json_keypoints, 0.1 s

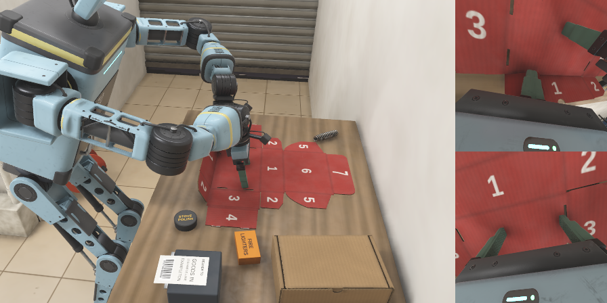R 549 -46 16, 18 0 -98, -2 -100 0, 109. L 461 75 36, -1 -32 -95, -3 -95 32, 0. Base. Camera 560 -1042 799, -6 82 -58, 100 7 1
{"right": {"points": [527.0, -45.1, 134.1, 550.1, 19.1, 16.2, 547.7, -110.2, 16.1]}, "left": {"points": [462.4, 112.9, 149.9, 461.1, 65.5, 39.2, 461.6, 84.5, 32.9]}, "base": [0.0, 0.0, 0.000]}

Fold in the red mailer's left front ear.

{"right": {"points": [526.5, -46.4, 113.4, 548.0, 18.0, -5.0, 546.5, -111.9, -4.7]}, "left": {"points": [457.5, 110.2, 144.6, 456.2, 61.5, 34.5, 456.7, 80.5, 27.9]}}
